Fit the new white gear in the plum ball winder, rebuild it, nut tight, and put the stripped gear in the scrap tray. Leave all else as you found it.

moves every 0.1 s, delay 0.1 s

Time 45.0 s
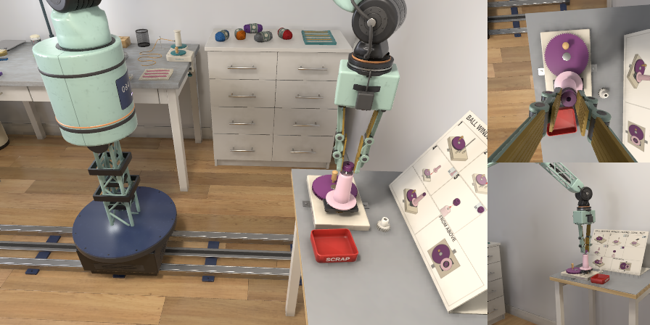C536 R568624428500600500597500476028e487471480

R499492500
R499484501
R501480498500503500500
R507487488500515501500
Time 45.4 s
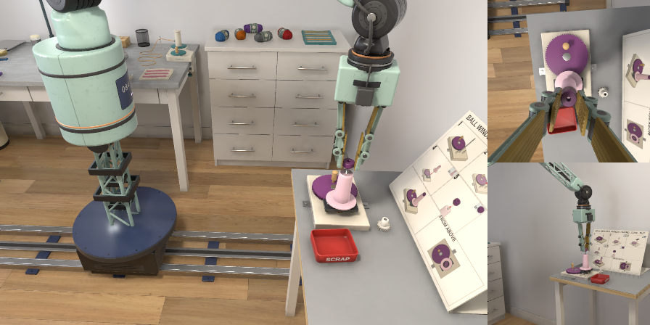C536 R568620428501600500597499475028e486468481

R513500476501528501500
R518515468501535500500
R519522465500537499500
R520526465499537499500
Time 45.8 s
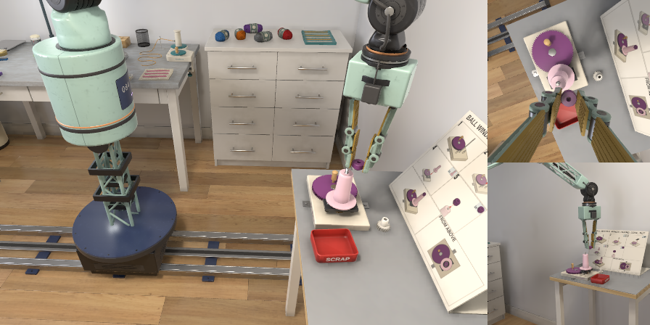C536 R574619418499600501578502437028e489483474

R520527465498537499500
R519528466498536498500
R517531468498533498500
R515539474498527498500
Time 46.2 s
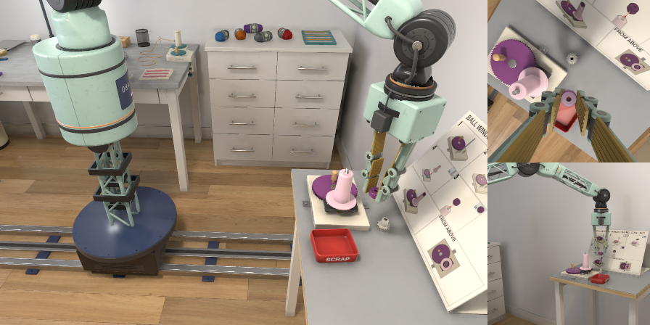C536 R582630403498600502534502406028e493509465

R512547481498520499500
R507552488498513499500
R504552493498507498500
R503543496499503498500
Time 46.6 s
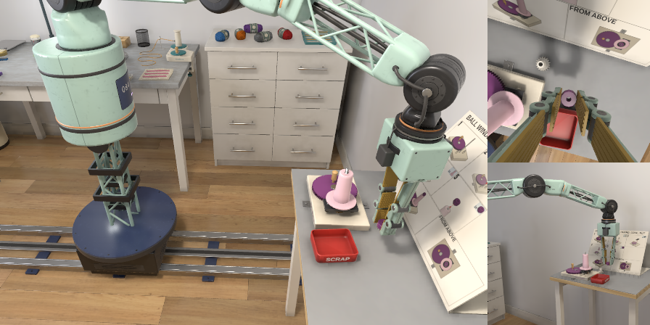C536 R586649396498600501508501400028e495535462

R502532498
R500521499
R500514500
R500507500
